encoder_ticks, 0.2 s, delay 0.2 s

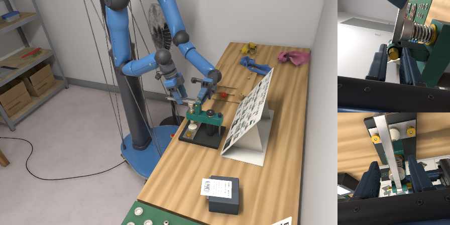R joints 15 -15 135 5 -100 -13, 383 -276 991, 34 0 -94, 0 100 0, 48. L joints -31 21 52 100 -61 -19, 468 -247 982, -2 -100 0, 1 0 -100, 24. Torso joints 769. Base. Camera 816 -1215 1717, -38 69 -61, 91 41 -10
2216,1875,3587,2104,906,1900,48,1690,2288,2643,3181,1354,1826,24,769,0,0,2048

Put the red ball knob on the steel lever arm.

2194,1882,3601,2090,888,1936,48,1741,2210,2786,3107,1342,1915,24,769,0,0,2048
